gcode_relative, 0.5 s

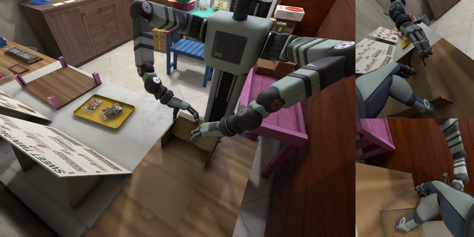R 476 -15 857, 26 42 -87, -42 86 29, 81, tips 13 -9 103, 17 87 105, 3 88 105, -11 86 102. L 514 94 865, -11 -6 -99, -31 95 -2, 81, tips 12 11 103, 17 -79 106, 3 -89 106, -10 -89 102. Base. Camera 911 186 1380, -60 -33 -73, -51 86 3

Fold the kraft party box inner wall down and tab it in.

T1 G91 G1 X0.0 Y3.5 Z0.5 A0.0 B0.0 C0.0 S70.2
T1 M100 (thumb) 0.3 0.4 0.9
T1 M100 (middle) 0.2 0.2 1.0
T1 M100 (ring) 0.8 1.3 0.3
T2 G91 G1 X0.1 Y-4.3 Z0.4 A0.0 B0.0 C0.0 S72.4
T2 M100 (thumb) 0.4 -3.1 1.0
T2 M100 (index) -0.3 -3.0 -0.3
